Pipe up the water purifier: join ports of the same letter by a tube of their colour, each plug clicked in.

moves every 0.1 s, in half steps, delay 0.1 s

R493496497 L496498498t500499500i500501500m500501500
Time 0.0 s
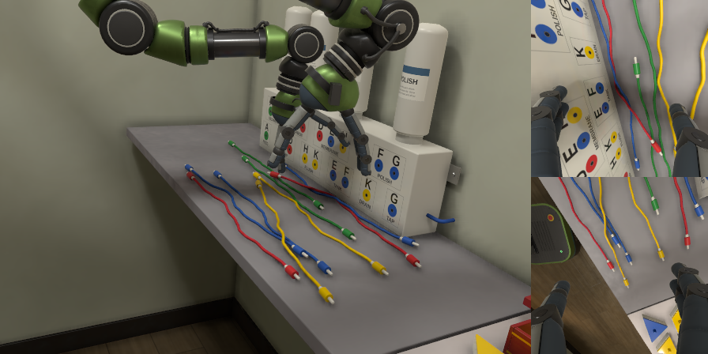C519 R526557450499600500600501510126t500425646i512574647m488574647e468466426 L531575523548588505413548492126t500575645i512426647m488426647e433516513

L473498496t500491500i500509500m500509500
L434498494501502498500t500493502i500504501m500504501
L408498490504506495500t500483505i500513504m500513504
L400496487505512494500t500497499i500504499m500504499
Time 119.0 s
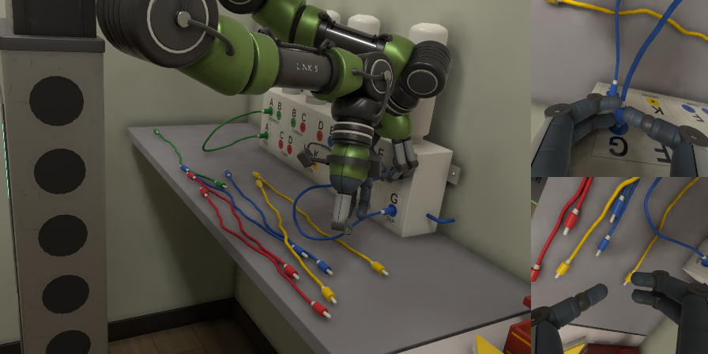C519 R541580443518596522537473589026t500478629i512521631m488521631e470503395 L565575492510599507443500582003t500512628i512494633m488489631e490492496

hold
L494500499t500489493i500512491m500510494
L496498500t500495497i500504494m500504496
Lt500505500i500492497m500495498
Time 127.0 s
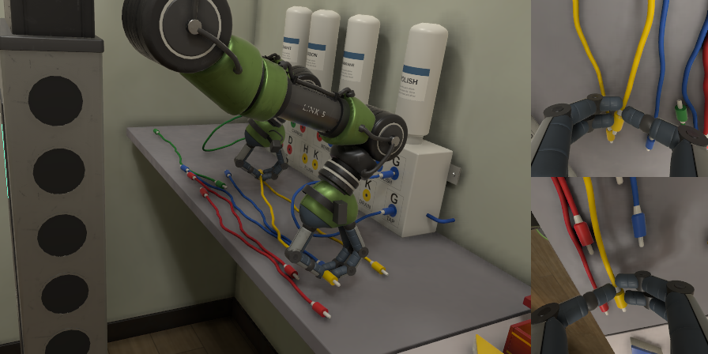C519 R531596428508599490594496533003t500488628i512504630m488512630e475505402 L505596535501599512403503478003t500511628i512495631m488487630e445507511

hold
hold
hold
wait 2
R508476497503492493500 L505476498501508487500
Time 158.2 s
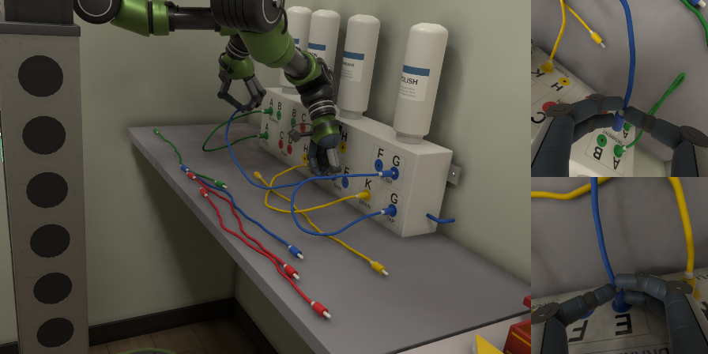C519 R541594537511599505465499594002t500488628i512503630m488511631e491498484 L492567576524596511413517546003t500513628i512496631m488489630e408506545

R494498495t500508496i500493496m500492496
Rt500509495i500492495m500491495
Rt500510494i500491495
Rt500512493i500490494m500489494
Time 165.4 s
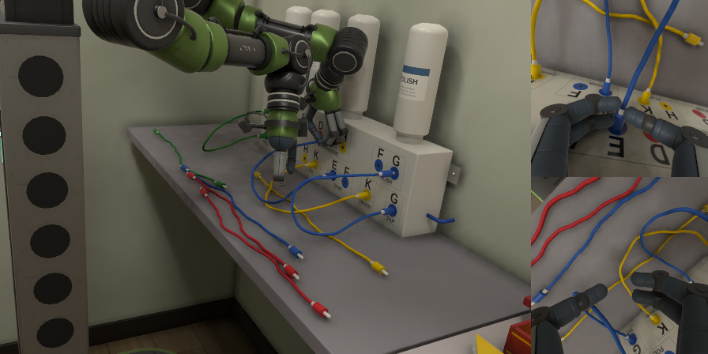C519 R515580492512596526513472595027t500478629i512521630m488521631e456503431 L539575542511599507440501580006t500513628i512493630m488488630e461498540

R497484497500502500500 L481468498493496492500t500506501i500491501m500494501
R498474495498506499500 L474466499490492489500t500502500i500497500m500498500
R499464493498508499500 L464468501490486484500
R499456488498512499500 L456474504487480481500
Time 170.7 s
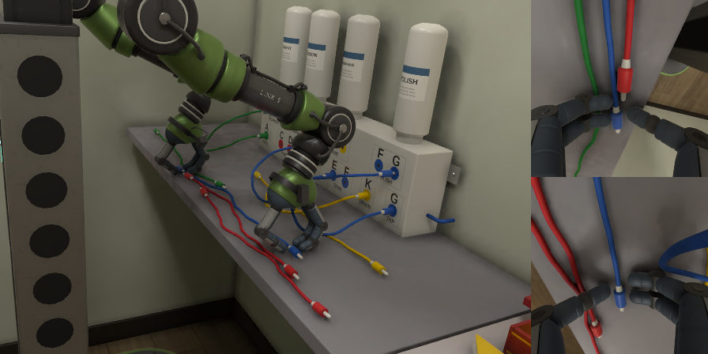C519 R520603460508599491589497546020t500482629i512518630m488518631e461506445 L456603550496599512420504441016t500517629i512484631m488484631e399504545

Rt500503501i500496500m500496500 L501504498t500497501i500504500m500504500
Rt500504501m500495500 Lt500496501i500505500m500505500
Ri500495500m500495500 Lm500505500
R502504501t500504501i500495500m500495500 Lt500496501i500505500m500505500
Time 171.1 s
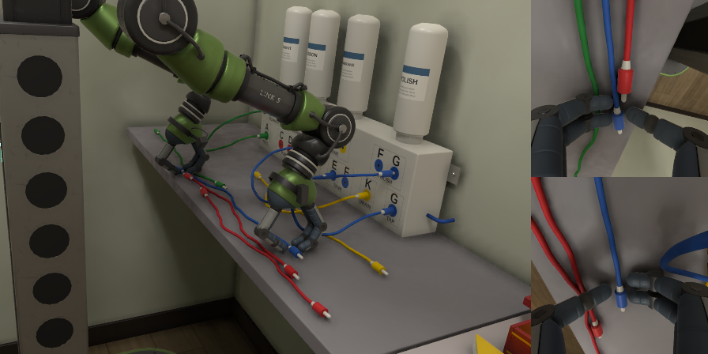C519 R520603460508599491589497546015t500484629i512516630m488516631e461506445 L457603550496599512420504441012t500515629i512485631m488486631e399504545

Rt500504501i500495500m500495500 Lt500501501i500505500m500501500
Rt500504501i500495500m500495500 Li500505500
Rt500498501i500495501m500500499 Lt500497498i500503498m500503498
Ri500495500 L498506499t500492495i500506496m500507496
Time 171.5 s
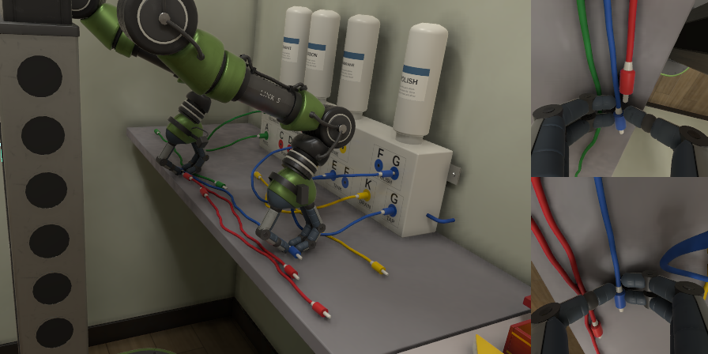C519 R520603460508599491589497546007t500488629i512510630m488512631e461506445 L457603550496599512420504441009t500514629i512488631m488488631e399504545

Ri500495500m500501499 Lt500487492i500509494m500511494
Ri500495500 Lt500487492i500510494m500511494
Ri500495500 Li500509495
Ri500495500 Lt500490494i500509496
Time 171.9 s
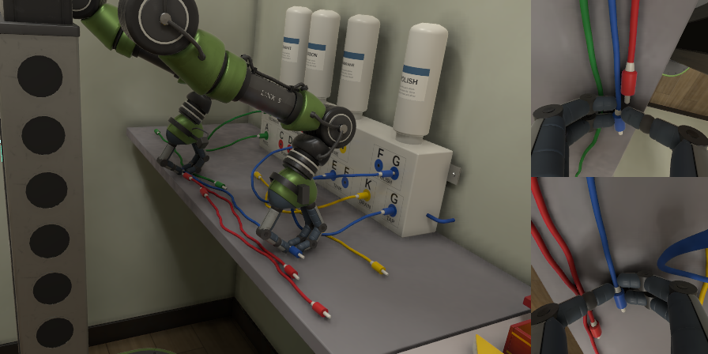C519 R520603461508599491589497546006t500486629i512506631m488513631e461506445 L457603550496599512420504441005t500511627i512489629m488488630e399504545

Rt500502499i500498498m500498499
Rt500507496i500495496m500494497
Rt500512493i500492494m500490495
Rt500512493i500491494m500490495
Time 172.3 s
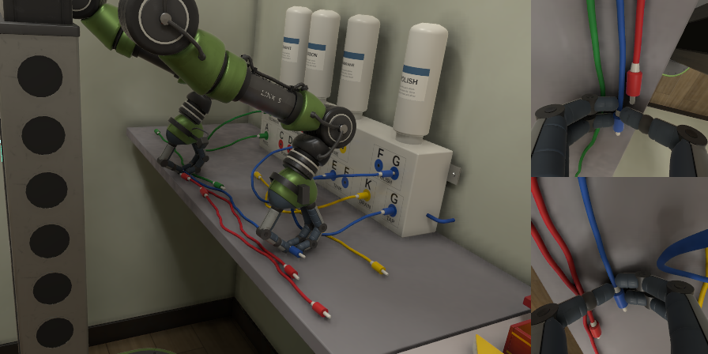C519 R520603461508599491589497545006t500486628i512504631m488513630e461506445 L457603550496599512420504441003t500509626i512490629m488488631e399504545

hold
hold
hold
hold
hold
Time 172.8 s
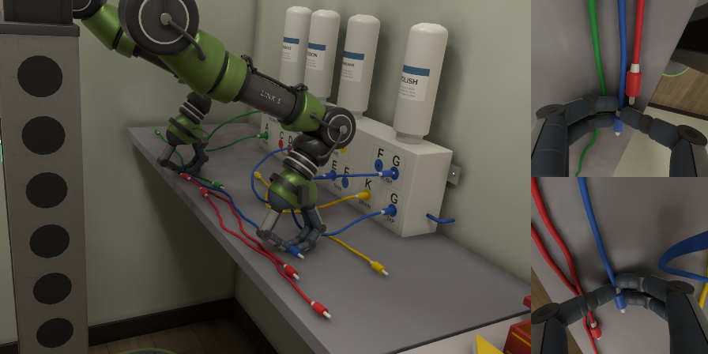C519 R520604460509599491589497546003t500488627i512504629m488511630e461506445 L457603550496599512420504441002t500509626i512491629m488488630e399504545

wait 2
R498500499
R498496499 L496498498
R497480501 L496482498
R497462501t500507496i500494497m500494497 L499464497
R497456501t500504499i500496499m500497499 L499458497t500492496i500505497m500510495
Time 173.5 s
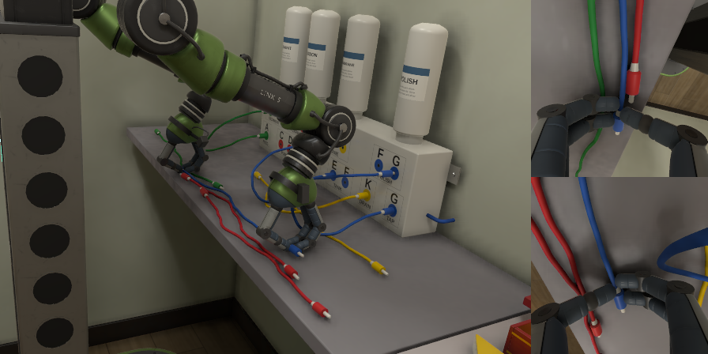C519 R520602461508599491589497546003t500488627i512504629m488511630e460506445 L457602550496599512420504441002t500509626i512492629m488488630e399504545

R497464501 L499462497t500496499i500502499m500507497
R497478501i500496498 L501476498t500498500i500501500m500506498
Ri500495497m500496498 Lt500497499
R500496500 L500496500m500507497
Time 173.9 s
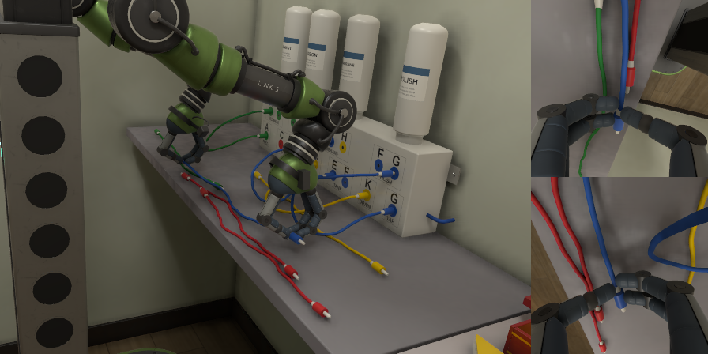C519 R519597461509599491589496546004t500487628i512504631m488511630e458505444 L457596549496599512419504441003t500510627i512491630m488488631e396503545

Rt500505497
hold
hold
L498500499
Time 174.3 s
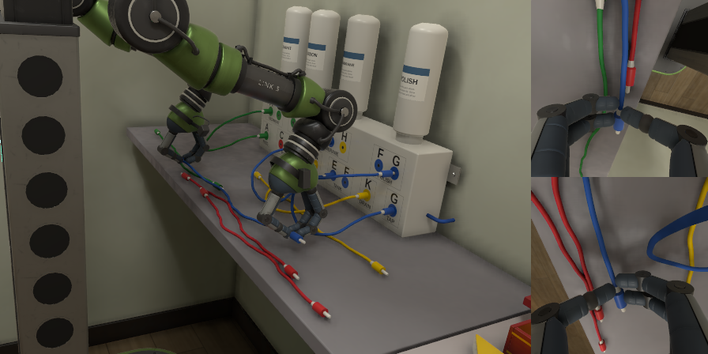C519 R520596461508599491589497546003t500487628i512504631m488511630e458505444 L457596549496599512419504441003t500510627i512491630m488488631e396503545

hold
hold
L499502497
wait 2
L500500500
hold
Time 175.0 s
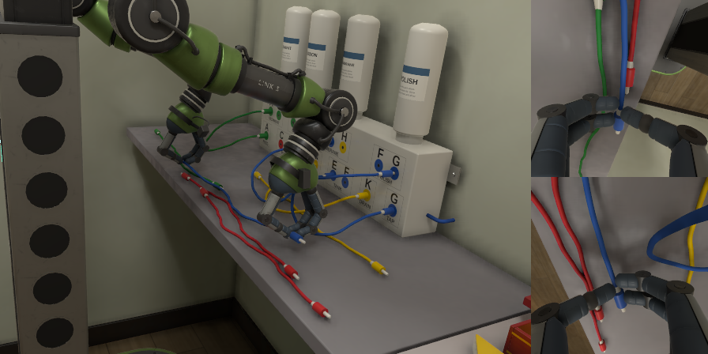C519 R520596461509599491589497546003t500487628i512504631m488511630e458505444 L457597549496599512419504441003t500510627i512491630m488488631e396503545

hold
R500464500506498487500 L502492501501504498500
R502430501513496477500 L504484502502508496500
R505408503515492472500 L510470502503514493500
R511410505513488473500t500506497m500495498 L514456504505522489500
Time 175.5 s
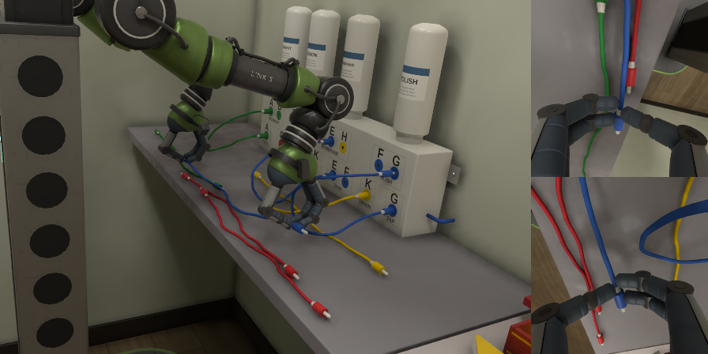C519 R520592461514599494588491546003t500487628i512504631m488511630e453505442 L458596549497599513418504442003t500510627i512491630m488488631e396503545

R516422508509484480500t500507496i500494496m500494497 L522440506506530483500
R524436511507482485500t500506497i500494497m500495498 L529430509505536480500
R527450513504480491500t500505498i500495498m500496498 L533426509504538478500
R526460514502478492500 L538426509504540478500
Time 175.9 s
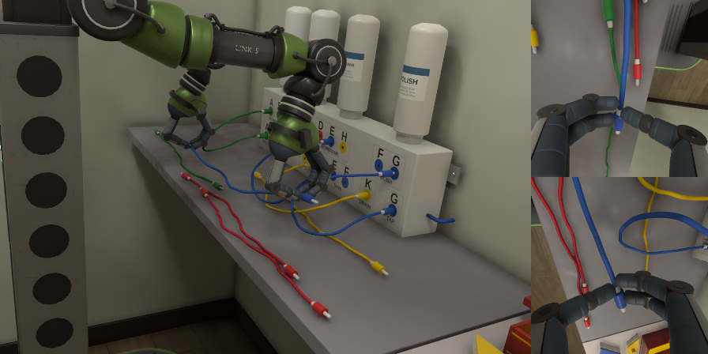C519 R523577463527596503581476553003t500487628i512504630m488511630e445502439 L462585551509598515410514458003t500510627i512491630m488488631e391502547

R526468514501478494500i500495497 L538430509504540478500
R524470515501478494500t500506497 L539434507507540479500
R523474517502478496500 L541444506508540482500
R522478519500476496500 L544456505509542485500
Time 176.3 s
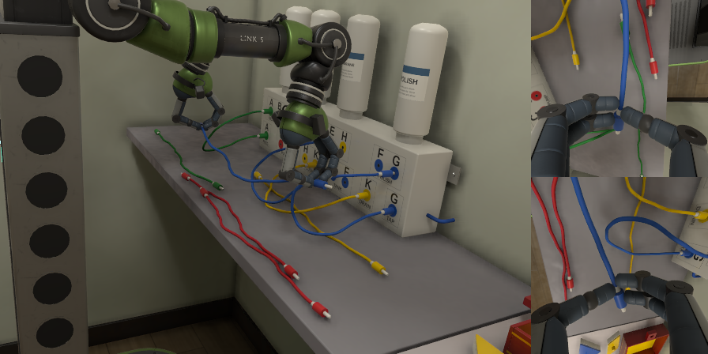C519 R528571465530595507573472563003t500487629i512504631m488511630e446502438 L469574552524596514406527480003t500510627i512491630m488488631e387500547

R521482521500476496500 L550470506507542490500
R522486523502476496500 L553480505504544495500
R521488525502474496500 L557488505501546498500
R519490526499474497500 L560492504501548498500
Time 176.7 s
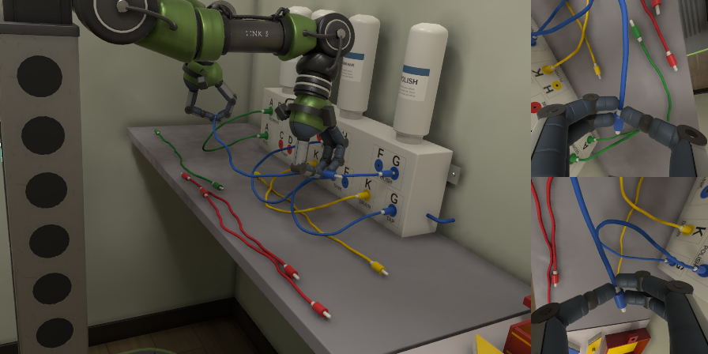C519 R532569469531594512563471572003t500487629i512504631m488511630e448503438 L477569553533594510405532505003t500510627i512491630m488488631e389501549

R516492527496474498500 L563496503502548501500
R514494526496474500500 L564496501504548502500
R511496529495474502500 L564496499507546503500
R511496529493474501500 L565496497510544502500
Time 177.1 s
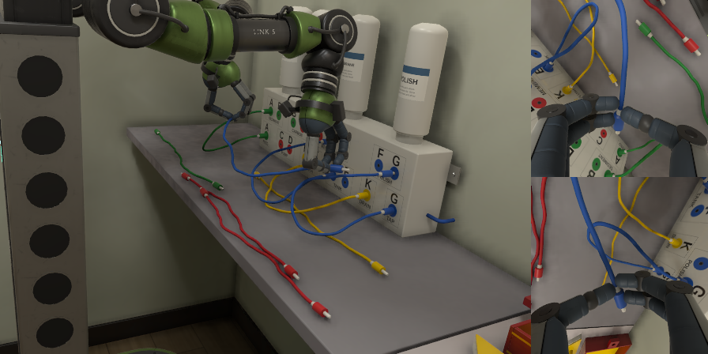C519 R534567474529595515551472581003t500487629i512504631m488511630e451504438 L488568553534594502410532531003t500510627i512491630m488488631e397504548

R508496530493476501500 L566494495512542503500
R505496531494476499500 L566494495513542506500
R505496533496476500500 L567494493514542509500
R501498531497476501500 L570494493515542511500
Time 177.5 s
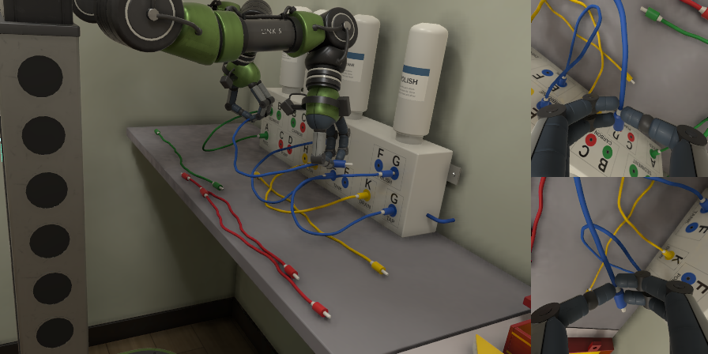C519 R536567479527595515539475589003t500487629i512504631m488511630e455505439 L499567553531595499420527554003t500510627i512491630m488488631e408506548

R501498531496476498500 L570494493515542511500
R498498532496476498500 L570494491516542514500
R497498534494478499500 L570496491515542516500
R496498533493478501500 L569496490516542518500
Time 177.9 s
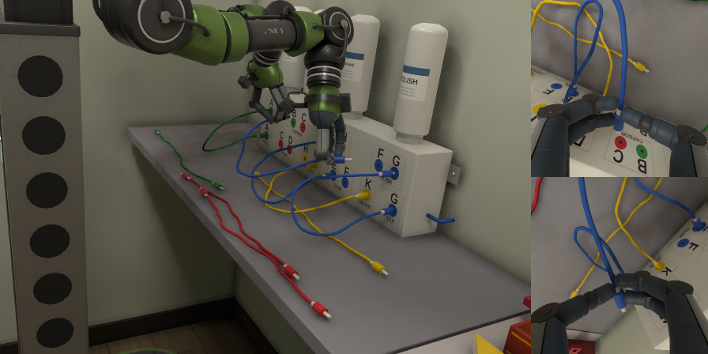C519 R536567484525596516526477594003t500487629i512504631m488511630e458505439 L511567552524597501434516574003t500510627i512491630m488488631e421507548

R495498531493480501500 L562496489513538519500
R495498526494482499500 L555494490511532518500
R495496520496488500500 L541494492509524513500
R495498515496490498500 L528496496507516510500
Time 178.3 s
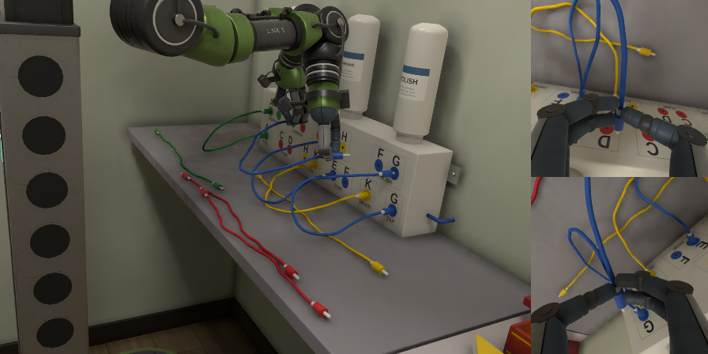C519 R536567489523596515516481597003t500487629i512504631m488511630e461506440 L521566550513599504450503587003t500510627i512491630m488488631e436506546

hold
L505498498501504503500
R497498501500500500500 L500498500500502500500
hold
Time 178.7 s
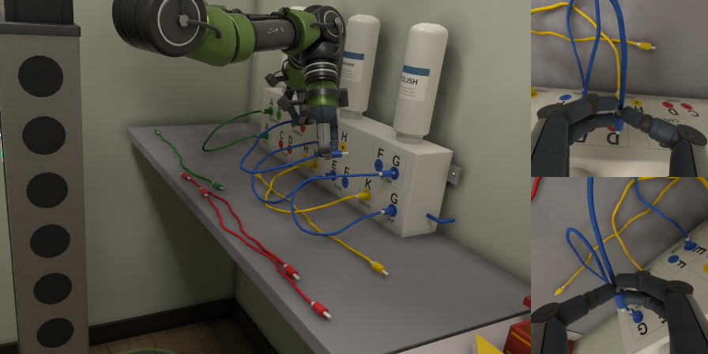C519 R535567491523596514513482598003t500487629i512504631m488511630e462506440 L524566550510599505455500589003t500510627i512491630m488488631e441505545

hold
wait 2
B500499500
B500492500
B500478499
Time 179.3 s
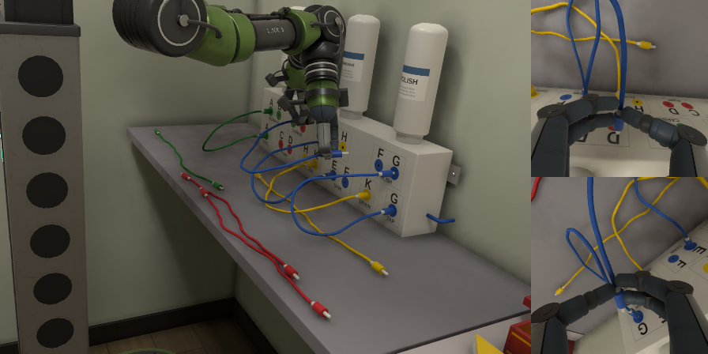C519 R535566491523596514513482598003t500487629i512504631m488511630e463506440 L524566550511599505455500589003t500510627i512491630m488488631e441505545

B500464499
L504498486 B500454499
B501450499
B501452499
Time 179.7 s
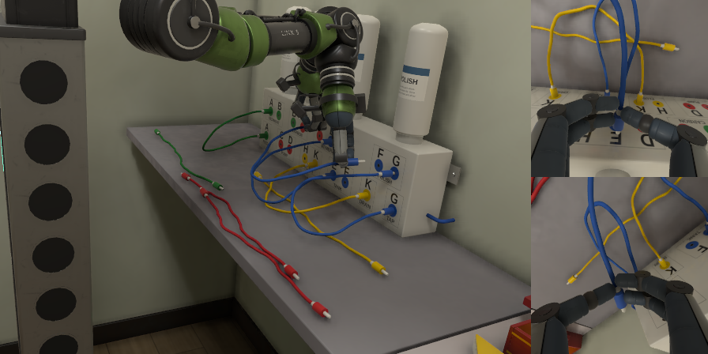C519 R543566476523596514513483598003t500487629i512504631m488511630e469506428 L532566535511599505455500590003t500510627i512491630m488488631e447505532

B500461499
B500474499
B500489500
hold
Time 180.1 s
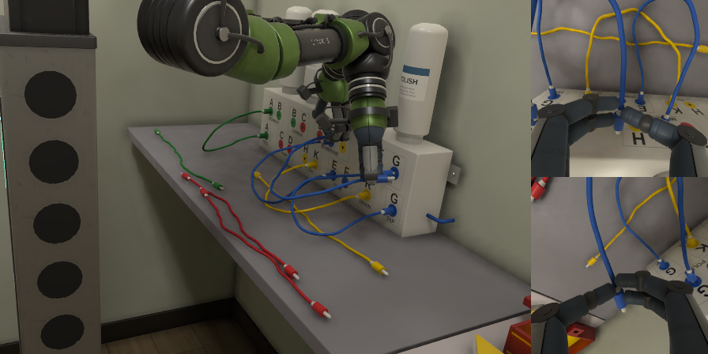C519 R551567461522596515514482597003t500487629i512504631m488511630e477506412 L540566520510599506456499590003t500510627i512491630m488488631e456505517

hold
hold
hold
hold
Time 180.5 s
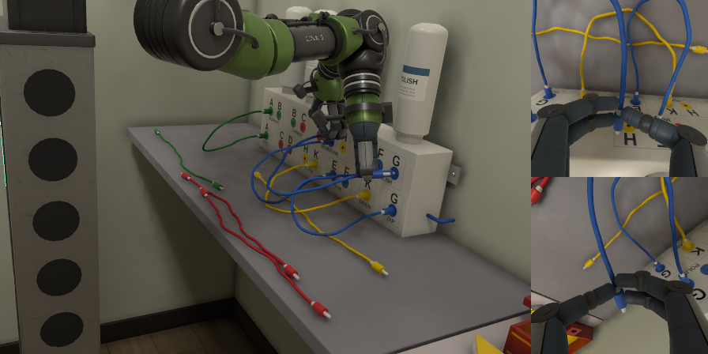C519 R549566463523596514513483598003t500487629i512504631m488511630e477506412 L538566523511599505456501590003t500510627i512491630m488488631e455505517

hold
hold
hold
hold
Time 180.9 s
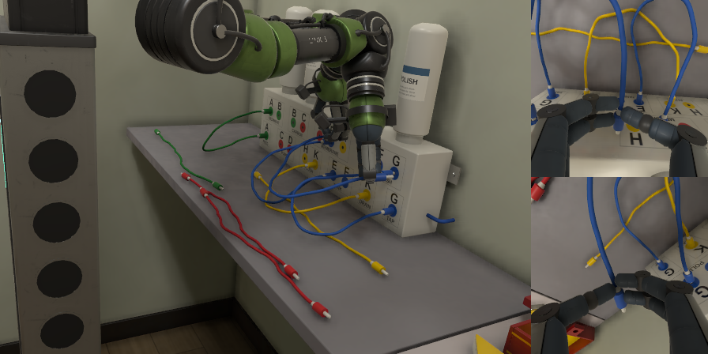C519 R550567462523596514514482597003t500487629i512504631m488511630e477506412 L539566521510599505456500590003t500510627i512491630m488488631e456505516

hold
hold
hold
L499540497
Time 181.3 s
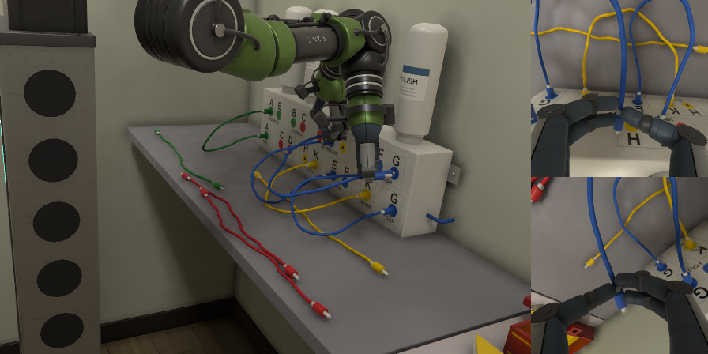C519 R550566462523596514513482598003t500487629i512504631m488511630e477506412 L539566522511599505456500590003t500510627i512491630m488488631e456505517

L498582499
L498610499
R500498500 L499612502t500495497i500503497m500508496
L501598503t500493496i500504497m500509495
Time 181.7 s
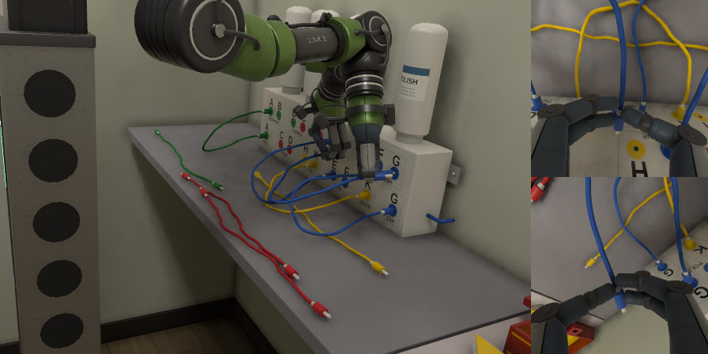C519 R550566462523596514513482598003t500487629i512504631m488511630e477506412 L539579521510599505456500590003t500510627i512491630m488488631e458504516

L502580501t500492496i500505497m500510495
L502554501t500491495i500506496m500511494
L502534501t500490494i500507496m500512494
Lt500491494m500511494
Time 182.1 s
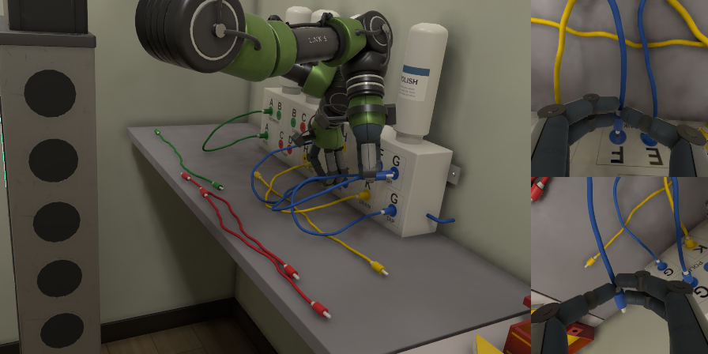C519 R550566462523596514513482598003t500487629i512504631m488511630e477506412 L540592522510599505456500590002t500509627i512492629m488489631e463503515

Lt500495497i500503498m500508496
Lt500496499i500502499m500507497
hold
hold
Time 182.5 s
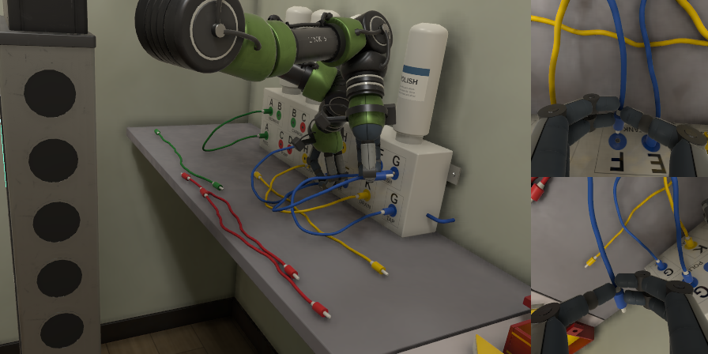C519 R550566462523596514513482598003t500487629i512504631m488511630e477506412 L540593522511599505456500590003t500510628i512492630m488489631e464502515

hold
Lt500497499i500501499m500506497
hold
L497498501
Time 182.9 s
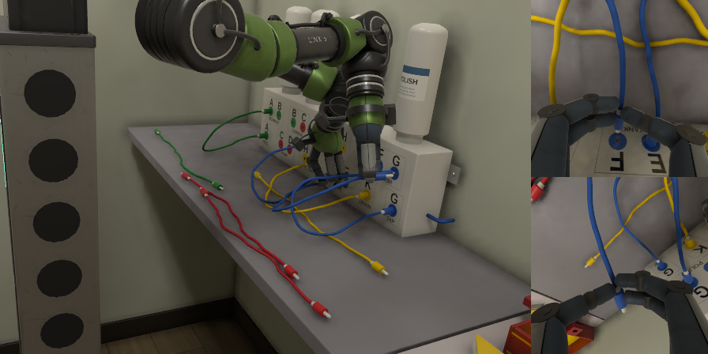C519 R550566462523596514513482598003t500487629i512504631m488511630e477506412 L540593522511599505456500590003t500510628i512491630m488489632e464502515

hold
hold
L506498505500498500500
L513498510500496500500
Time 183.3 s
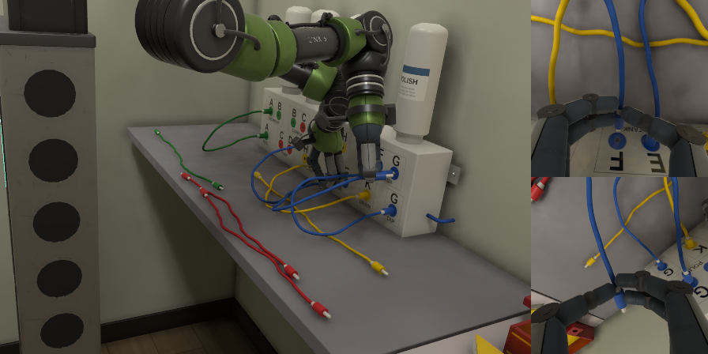C519 R550566462523596514513482598003t500487629i512504631m488511630e477506412 L540593522511599505456500590003t500510629i512491630m488489632e464503515

L519496511
L517498510
L514502509
L512504508
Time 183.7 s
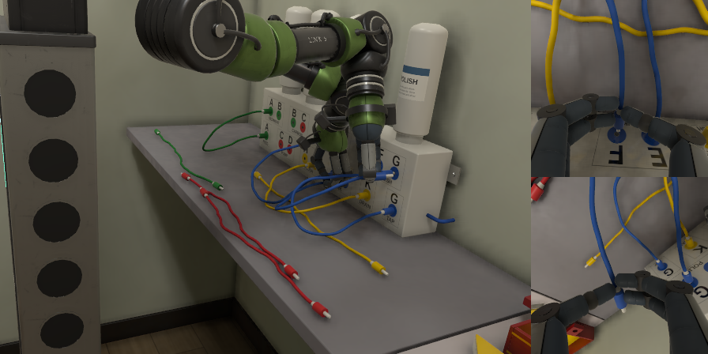C519 R550566462523596514513482598003t500487629i512504631m488511630e477506412 L543593523510599505454500589003t500510629i512491630m488489632e467501515

L510502507
L510502507
L515498507t500498499m500505498
L518498508
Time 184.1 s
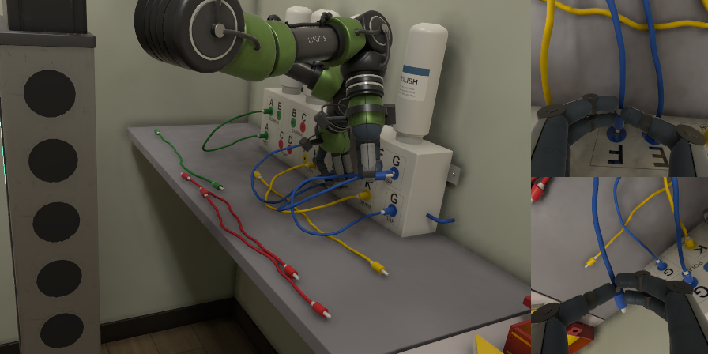C519 R550566462523596514513482598003t500487629i512504631m488511630e477506412 L544594524510599505454500589003t500510629i512491630m488489632e469501516

hold
Lm500506497
Lt500497499i500501500m500504499
Lt500497499i500502500m500503499
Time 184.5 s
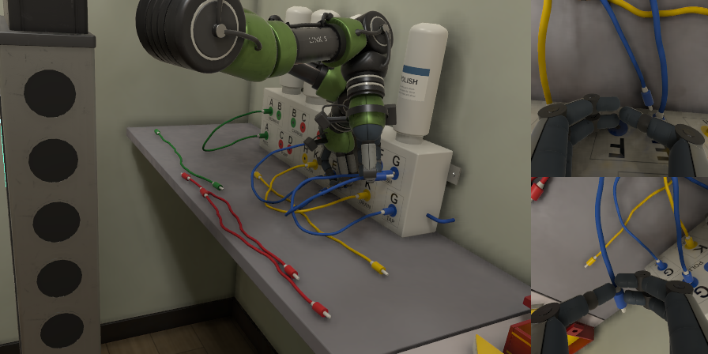C519 R551567462523596514513482598003t500487629i512504631m488511630e477506412 L547594526510599505454500589000t500508628i512492629m488493630e472500516

Lt500497498i500503499
Lt500497499i500503499m500503499
Lt500497499i500503499
Lt500496498i500503499m500503498
